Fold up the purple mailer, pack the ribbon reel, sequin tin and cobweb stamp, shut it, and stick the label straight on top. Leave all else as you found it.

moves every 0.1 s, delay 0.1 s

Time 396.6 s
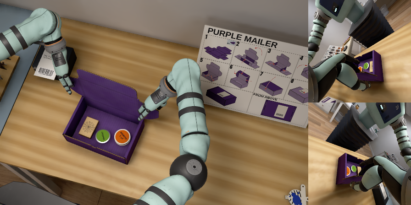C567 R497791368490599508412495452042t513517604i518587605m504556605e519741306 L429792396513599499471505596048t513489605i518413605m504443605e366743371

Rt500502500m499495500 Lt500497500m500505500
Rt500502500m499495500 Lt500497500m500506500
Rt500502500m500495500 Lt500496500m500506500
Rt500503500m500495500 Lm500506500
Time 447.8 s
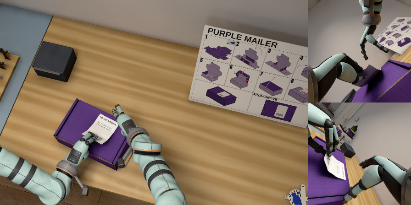C567 R473802361483593533457462582081t513489603i517588605m504590605e508730269 L450807350534564569471577443000t513466604i517459605m506459605e368757327

L498510497
L498508498e503503497
hold
L499500499
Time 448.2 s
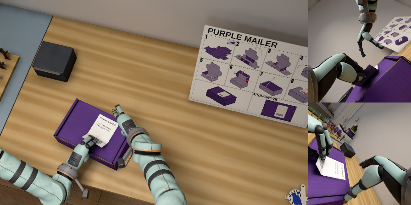C567 R473802361483593533457462582081t513489603i517588605m504590605e508730269 L449811349534564569471577443000t513466604i517459605m506459605e369759325

hold
Lt502483493i499512495m499508495
hold
hold
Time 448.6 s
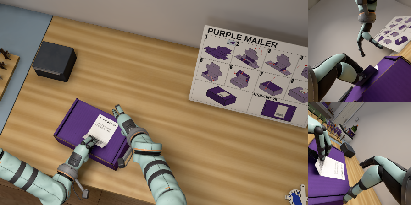C567 R473802361483593533457462582081t513489603i517588605m504590605e508730269 L449811349534564569471577443000t513467604i516459605m507459605e369759325

L498498500
R498498499
R497498499
hold
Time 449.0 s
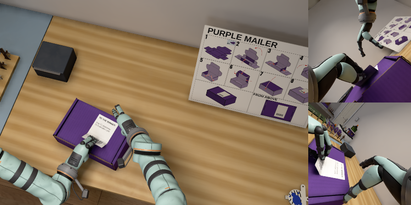C567 R472802361483593533457462582081t513489603i517588605m504590605e508730269 L449811349534564569471577443000t513467604i516460605m507459605e369759325

hold
Lt502482492i500512494m497508494
R498499499500497497500 L498498499
R496501499499493490500 L497497499500499500500
R494502500499490486500 L497497498
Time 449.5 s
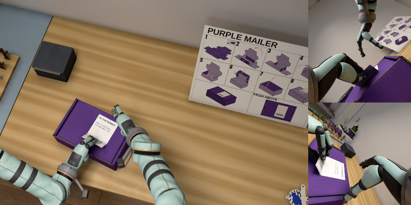C567 R472803361484593533454463581081t513489603i517588605m504590605e507730270 L449811349534564569471577443000t513467604i517459605m507459605e369759326

R493501500499489485500 L497498499500499500500
R494501500499490485500
R494502500499490484500 L499498499
R494502500498489484500
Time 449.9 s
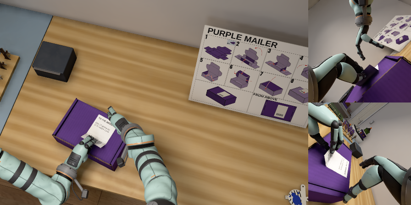C567 R471804361499595530435476573081t513489603i517588605m504590605e501722276 L448811349533564569472577442000t513466604i518459605m507458605e369759326

R494502500498489485500 Lt502483493i499512495m497510494
R494502499499490485500
R494502499499490485500
R494504499499490486500 Lt503482492i501513494m498505498
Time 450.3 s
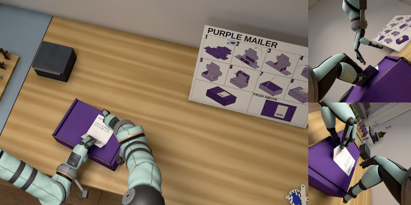C567 R469806362517594530421495561081t513489603i517588605m504590605e492716283 L448811349533564569472577442000t513467604i515459605m506459604e369759326

R494506498499492488500
R496509498499495491500
R498511498 Lm499506496
R498511498500499499500 Lm500507496
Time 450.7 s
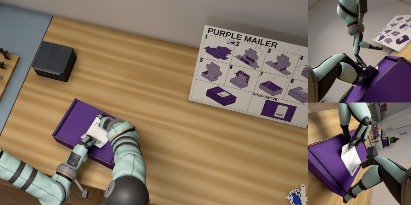C567 R468809362530590532414510550081t513489603i517588605m504590605e484715287 L448811349533564569472577442000t513467604i517460605m504459605e369759326

R499510498 Lt503482493
R500505499
Ri501501500
Ri502502500
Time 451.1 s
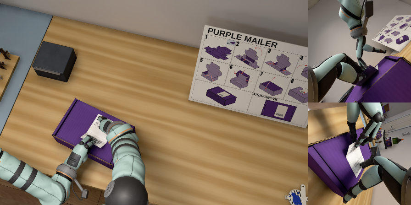C567 R467813361530590532414511549081t513489603i516588604m504590605e484718287 L448811349533564569472577442000t513467604i518460605m505459605e369759326

hold
hold
R500502500 Lt501491497i499507497m499504498
R500502502i503502499 Lt500501500i500501500m500501500
R500502503 Li500499500m500499500
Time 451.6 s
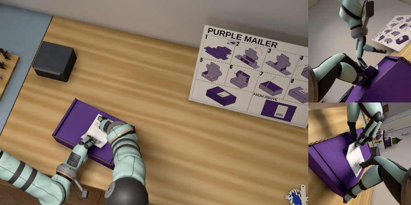C567 R467813361529590533414510549081t513489603i517588605m504590605e484719287 L448811349533564569472577442000t513467604i518460605m505459605e369759326

R500502503i502503499 Lt500501500i500498500m501498500
Lt500501500i500497500m501497500
Lt501502500i500497500m501497500
Ri501503499 Lt500509499i500488500m500490500
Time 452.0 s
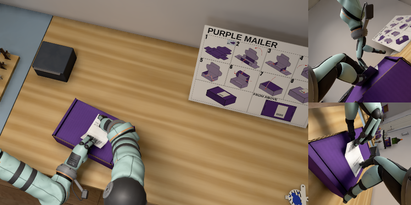C567 R467813363529590533414510549081t513489603i518589604m504590605e483719288 L448811349533564569472577442000t513469605i518458605m506457605e369759326

Lt500513499i500487500m499488500
Lt501513499
Ri501501500 Lt501510499m498494500
Ri501500500
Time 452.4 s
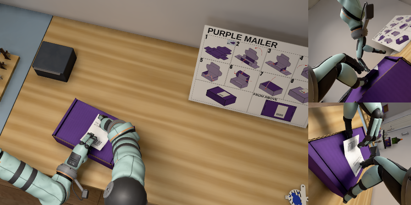C567 R468813363529590533414510549081t513489603i518591603m504590605e483719288 L448811349533564569472577442024t513482604i518445605m505445605e369759326

Ri501499500 Lt500504500
L498498497
L497498494t500501501
Ri502498501 L495498492t500495501
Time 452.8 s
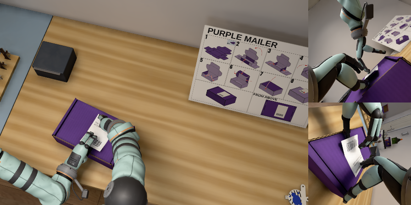C567 R467813363529590533414510549081t513489603i518591603m504590605e483719288 L448811349533564569472577442030t513486604i518444605m504443605e369759326

L494497490t500492501
Ri502497502 L494496490
L495495490
Ri502496501 L495495491
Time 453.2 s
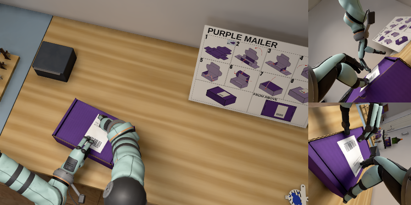C567 R467813363529590533414510550081t513489603i518591603m504590605e483719288 L446810345533564569472577442024t513480605i518444605m504443605e368759326

L496497494
hold
hold
Ri502498501
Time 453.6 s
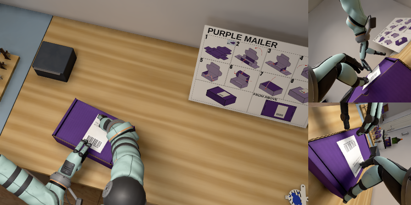C567 R467813363529590533414510550081t513489603i517589604m504590605e483719288 L445809342533564569472577442022t513478605i518444605m504443605e367759326

hold
hold
R501502499 L501498500
hold
hold
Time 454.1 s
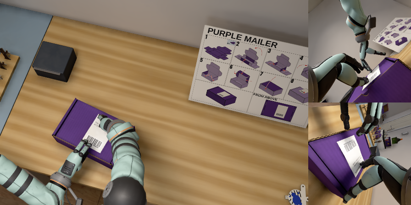C567 R467813363529590533414510550081t513489603i518590604m504590605e483719288 L445809342533564569472577442022t513478605i518444605m504443605e368759326

Ri502496502 L500499499
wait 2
Ri502495502 L493502489500501500500e500500500
L487505478e499503499
L488509479500501500500
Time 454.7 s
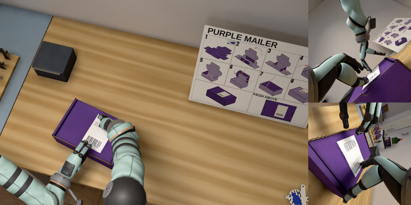C567 R467813363529590533414510550081t513489603i518590604m504590605e483719288 L444810340533564569471577442022t513478605i518444605m504443605e368759326

L491515485500501500500
Ri502494502 L496522493
L500526500
L502520504
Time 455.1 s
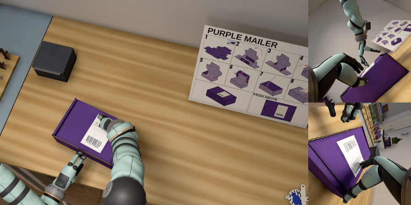C567 R467813363529590533414510550081t513489603i518590604m504590605e483719288 L440817333534564569471577443022t513478605i518444605m504443605e367764323

R500502498 L503512505e503504495
R498502493498501499500 L501505504
R495503488497501500500 L500500501
R493502485496500501500
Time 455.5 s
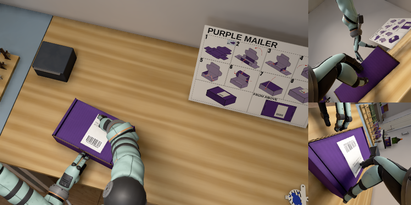C567 R467813362529590532414510550081t513489603i517589604m504590605e483719288 L441823336534564569471577443022t513478605i518444605m504443605e368768320

R493502484496499501500
R493502485496499500500
R492502485495500500500i504496501
R492503485495500501500i505497501
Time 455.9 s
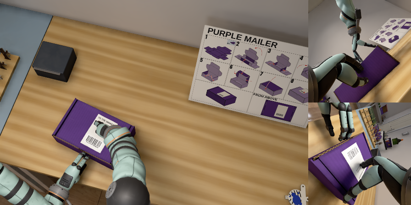C567 R464814357527592529414510550081t513489603i516587605m504590605e484716287 L441823336534564568471577443022t513478605i518444605m504443605e368768320

R493503485495499501500
R493503484495499500500i506498501
R493503484495500500500i506498501
R493503485495499501500
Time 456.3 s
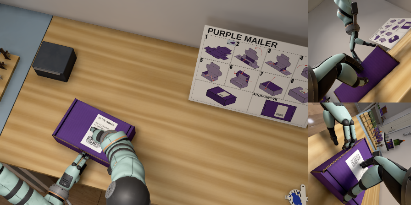C567 R461814351525594524414510549081t513489603i517588604m504590605e485713286 L441823336534564568471577443022t513478605i518444605m504443605e368768320

R493502485495499501500i505498501
R492503485495500501500
R493503486496500500500
R496502490497499500500
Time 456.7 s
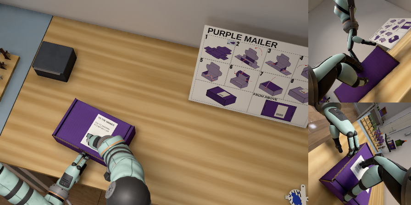C567 R458814345522596518413510549081t513489603i519589604m503590605e485711286 L441823336534564568471577443022t513478605i518444605m504443605e368768320

R498502494
R499502497
Ri502497501
R499500497
R499489497497500499500
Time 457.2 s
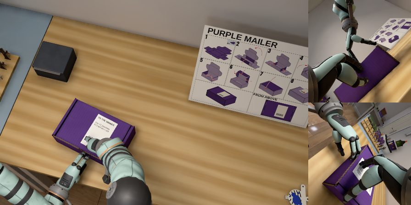C567 R457814343521596517413510548081t513489603i519589604m503590605e485711285 L441823336534564568471576443022t513478605i518444605m504443605e368768320

R501477497496500500500 L498498498
R507471492496502503500i498501499 L490493494
R514470485496504506500i497502499 L481486491
R521470479495506509500i497503499 L476480496
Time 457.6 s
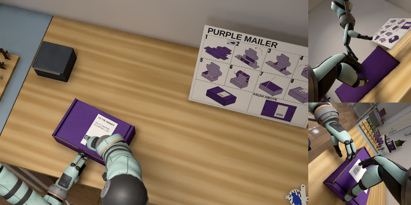C567 R459806341519597512413511549081t513489603i521586605m504590605e484702284 L439822335534564568471576443022t513478605i518444605m504443605e367767321

R527471476494507510500 L473476504e480481518
R528471474494508511500e526482473 L470473510e477476520
R526473476494508510500e528487471 L468472512e473475519
R515483485496505506500 L468471513e471474517
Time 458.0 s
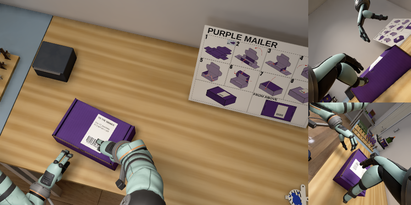C567 R469794331505600504418502557081t513489603i518589604m504590605e495692273 L428813336534565568470576442022t513478605i518444605m504443605e358759329

R504494494498501502500 L468470514e470473514
L467470514e469471512
L469473513e471472509
L481483508
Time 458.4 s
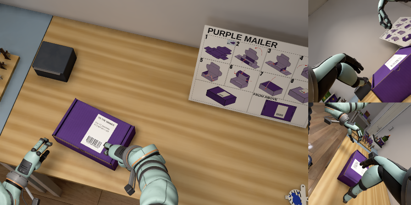C567 R473790327500600500420500560081t513489603i518589604m504590605e500690269 L414800341535565568470576442022t513478605i518444605m504443605e344747336

hold
hold
hold
hold
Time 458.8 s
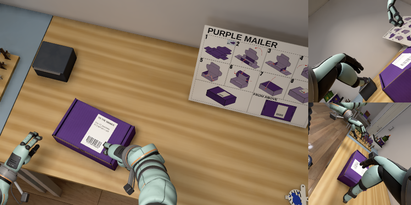C567 R473790327500600500420500560081t513489603i518589604m504590605e500690269 L409796344534564568471576443022t513478605i518444605m504443605e339742337

hold
L498499499
hold
hold
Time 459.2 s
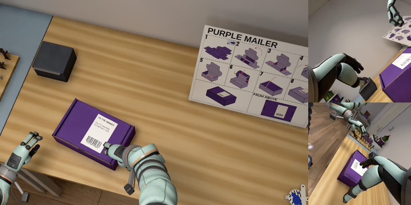C567 R473790327500600500420500560081t513489603i518589604m504590605e500690269 L409796344534564568471577443022t513478605i518444605m504443605e339742337

L499498499
hold
hold
hold
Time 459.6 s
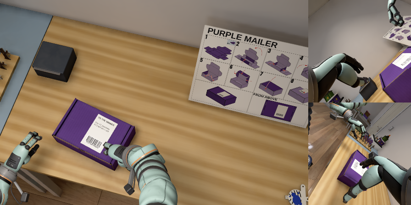C567 R473790327500600500420500560081t513489603i518589604m504590605e500690269 L409796344534564568471576443022t513478605i518444605m504443605e339742337

hold
hold
hold
hold
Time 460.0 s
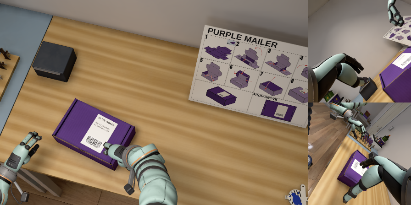C567 R473790327500600500420500560081t513489603i518589604m504590605e500690269 L409796344534564568471577443022t513478605i518444605m504443605e339742337

done
